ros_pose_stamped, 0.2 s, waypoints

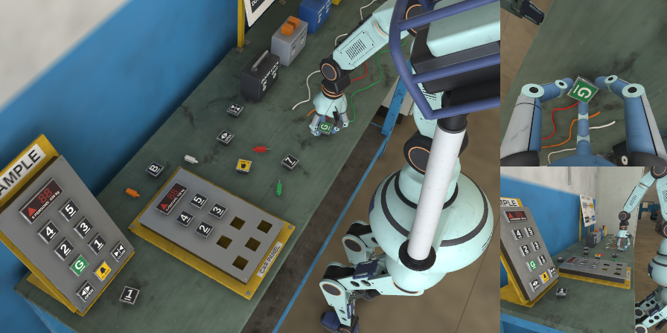R 280 -66 28, 0 0 -100, 99 17 0, 39, tips 0 -26 146, 25 14 146, -24 13 146. Base. Camera -20 957 1263, 27 -51 -81, -87 -50 2
pose: {position: {x: 0.2801, y: -0.0656, z: 0.0276}, orientation: {x: 0.645, y: 0.764, z: 0.001, w: 0.002}}
gripper: {position: 0.0386}
thumb: {thumb_x: 0.0000, thumb_y: -0.0260, thumb_z: 0.1460}
index: {index_x: 0.0248, index_y: 0.0136, index_z: 0.1464}
middle: {middle_x: -0.0243, middle_y: 0.0131, middle_z: 0.1462}
base: {forward: 0.0000, left: 0.0000, turn_left: 0.000}

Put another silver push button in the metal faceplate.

pose: {position: {x: 0.2801, y: -0.0656, z: 0.0277}, orientation: {x: 0.645, y: 0.764, z: 0.001, w: 0.002}}
gripper: {position: 0.0236}
thumb: {thumb_x: 0.0000, thumb_y: -0.0167, thumb_z: 0.1424}
index: {index_x: 0.0104, index_y: 0.0063, index_z: 0.1409}
middle: {middle_x: -0.0108, middle_y: 0.0064, middle_z: 0.1408}
